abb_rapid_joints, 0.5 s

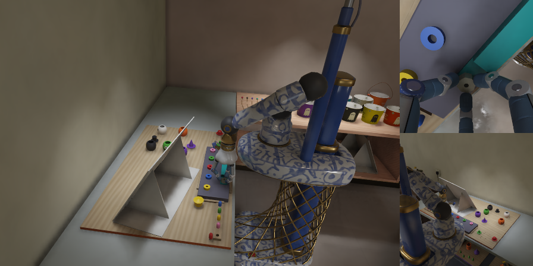R joints -104 53 -68 133 73 51 155, 282 242 61, -1 0 -100, -99 -16 0, 23, tips 0 -19 146, 16 10 146, -18 10 147. Torso joints 556. Base. Camera 309 1219 787, 8 -88 -47, -99 -12 6
MoveAbsJ [-104.0,53.0,-68.1,133.4,72.8,51.3,154.9], vmax, fine, tool0;
g_MoveTo 23.1;
Set_thumb [0.0,-19.3,146.2];
Set_index [15.7,10.1,145.8];
Set_middle [-18.1,10.0,146.8];
Set_torso [555.8];
Set_base [0.0,0.0,0.0];

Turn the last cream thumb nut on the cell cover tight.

MoveAbsJ [-101.9,47.6,-64.5,133.3,67.7,46.4,118.0], vmax, fine, tool0;
g_MoveTo 34.1;
Set_thumb [0.0,-24.3,146.2];
Set_index [21.4,13.2,146.7];
Set_middle [-22.3,12.8,146.9];
Set_base [0.1,0.0,0.0];
